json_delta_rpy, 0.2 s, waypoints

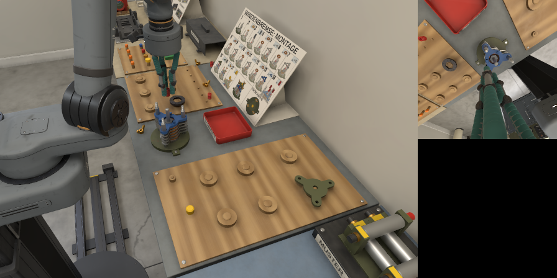R 415 216 1029, 0 1 -100, 8 -100 -1, 14. Base. Camera 250 -558 1549, 27 68 -68, 93 -36 1

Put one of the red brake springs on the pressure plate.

{"arm": {"position": {"x": 0.7, "y": -39.7, "z": -3.1}, "rotation": {"roll": -0.6, "pitch": 0.2, "yaw": -15.1}, "grip": 0.00}, "base": {"forward": 0.0, "left": 0.1, "turn_left": 0.0}}
